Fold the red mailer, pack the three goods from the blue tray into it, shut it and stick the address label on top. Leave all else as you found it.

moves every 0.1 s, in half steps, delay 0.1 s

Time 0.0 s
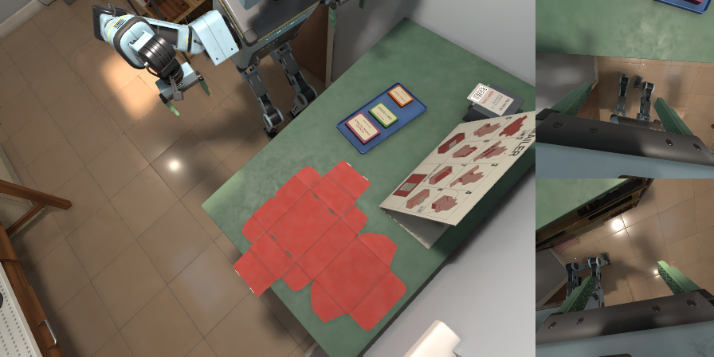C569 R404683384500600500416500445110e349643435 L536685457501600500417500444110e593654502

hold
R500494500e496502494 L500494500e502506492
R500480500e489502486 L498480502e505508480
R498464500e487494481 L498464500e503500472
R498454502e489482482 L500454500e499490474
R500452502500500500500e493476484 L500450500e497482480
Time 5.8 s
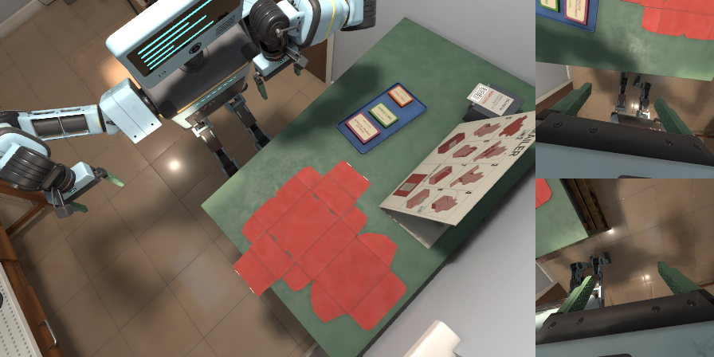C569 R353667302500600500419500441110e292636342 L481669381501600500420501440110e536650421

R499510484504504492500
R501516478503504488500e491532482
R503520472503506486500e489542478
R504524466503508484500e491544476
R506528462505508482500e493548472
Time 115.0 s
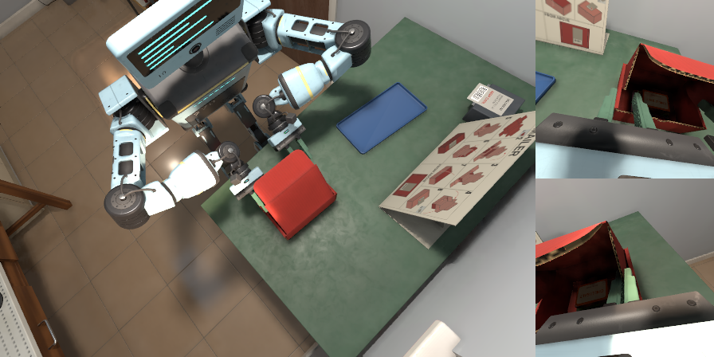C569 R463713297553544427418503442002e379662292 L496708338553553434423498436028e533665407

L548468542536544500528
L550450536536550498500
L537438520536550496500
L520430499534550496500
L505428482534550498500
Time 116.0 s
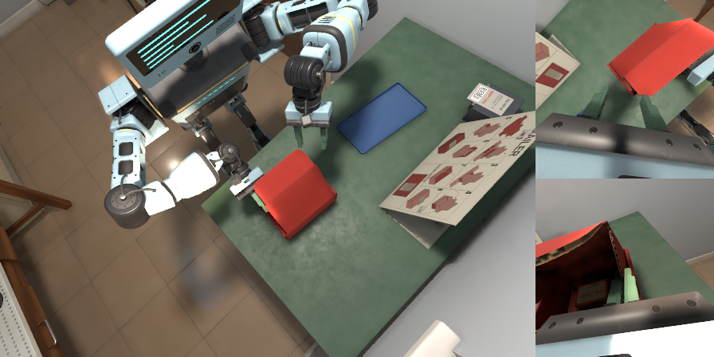C569 R463713297553544427418503443002e379662292 L500680335504592461405515526056e535645425

L445496443534550496500e441490393
L445512447534548496500e433500393
L450528452534548496500e429512397
L456542458534550496500e427524405
L469550469528540497500e441528429
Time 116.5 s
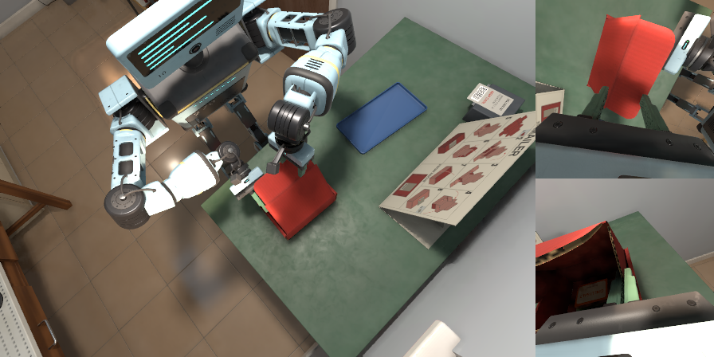C569 R463713297553544427418503443002e379662292 L487682322496600491425502567056e518643395

L485548487514520497500e474522467
L498534498
R500498502 L502516502
R500498502500500498526
hold
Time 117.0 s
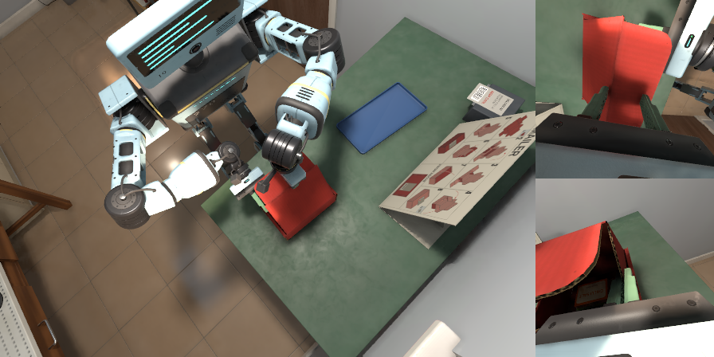C569 R463713297552544427418503443003e379662292 L483691318497600505439494579056e511648386

hold
hold
R490494510
R474478533
R466470546504500504500e494474502
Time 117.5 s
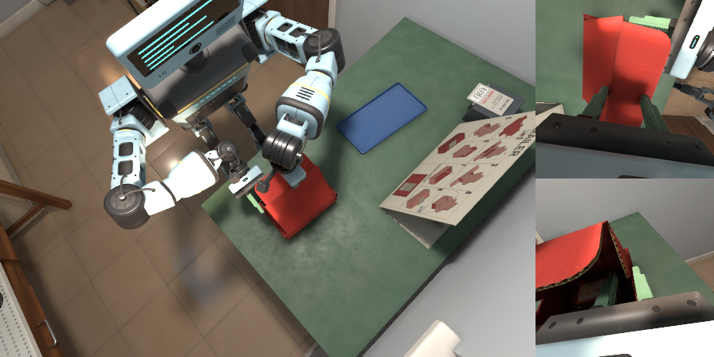C569 R461712299553544427418503443028e379662292 L483692318497600505439494579056e511648386

R470474541517500513500
R471480521521486523500
R461488490513456527500
R456494468505436524500e332494494
R466496464501436520500e352496507 L498502498500500500500
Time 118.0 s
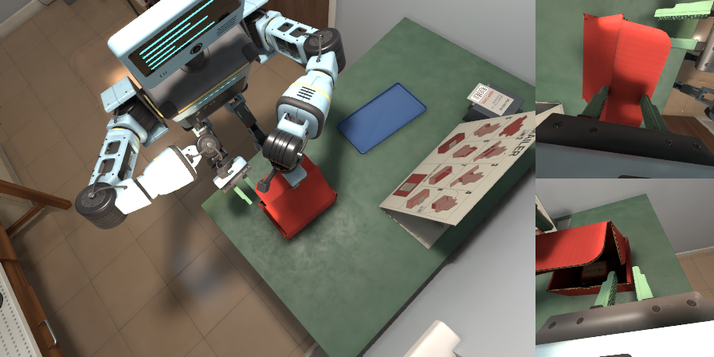C569 R452706304557561445432497427028e365655291 L483691318497600505439494579056e511648386

R480498463501444518500e393486517
R488500465501448516540e423484520
R498502466501452514540e457480516
R509506470501456514540e490480508
R515508471501458514540e510482504
